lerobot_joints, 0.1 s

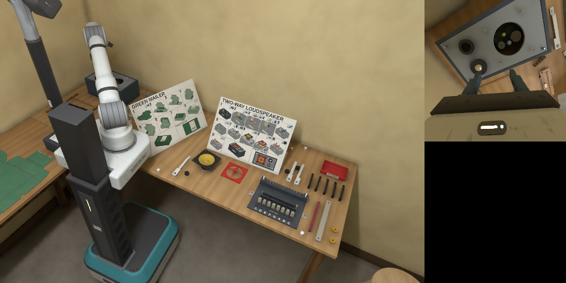R joints -45 55 63 0 62 70, 551 491 1004, 0 0 -100, -42 -91 0, 64. Torso joints 599. Base. Camera -754 -782 2012, 68 26 -68, 40 -92 5
{"j1.pos": -45.0, "j2.pos": 55.2, "j3.pos": 62.6, "j4.pos": 0.1, "j5.pos": 62.2, "j6.pos": 69.9, "grip.pos": 58, "t1.pos": 599.1, "forward.pos": 0.0, "left.pos": 0.0, "turn_left.pos": 0.0}

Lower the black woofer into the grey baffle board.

{"j1.pos": -42.8, "j2.pos": 46.7, "j3.pos": 75.9, "j4.pos": 0.0, "j5.pos": 57.8, "j6.pos": 67.7, "grip.pos": 58, "t1.pos": 599.0, "forward.pos": 0.0, "left.pos": 0.0, "turn_left.pos": 0.0}
